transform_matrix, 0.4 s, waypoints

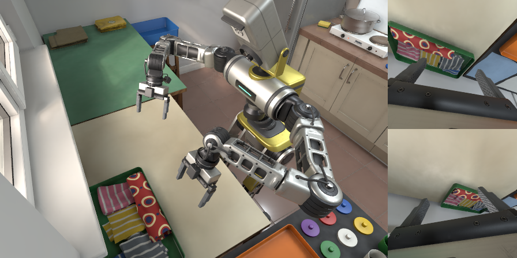R 425 -200 222, 32 25 -91, -62 78 -1, 110. L 464 193 216, 40 -1 -92, -11 99 -5, 110. Base. Camera 668 553 919, -36 -60 -72, -86 51 0
right matrix: -0.712 -0.623 0.325 0.425 -0.570 0.782 0.252 -0.200 -0.411 -0.005 -0.912 0.222; gripper: 0.110
left matrix: -0.909 -0.109 0.402 0.464 -0.122 0.993 -0.006 0.193 -0.398 -0.055 -0.916 0.216; gripper: 0.110
base: 0.000 0.000 0.000

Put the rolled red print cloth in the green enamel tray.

done
